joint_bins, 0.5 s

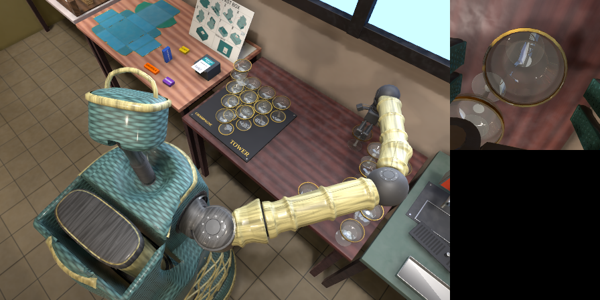R joints 103 47 63 68 106 78 -67, 902 -462 142, -1 2 -100, 100 -9 -1, 112. Torso joints 568. Base. Camera -116 -419 1279, 42 33 -85, 57 -82 -3

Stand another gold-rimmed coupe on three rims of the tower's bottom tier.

128 129 127 129 127 127 130 254 128 128 128 128
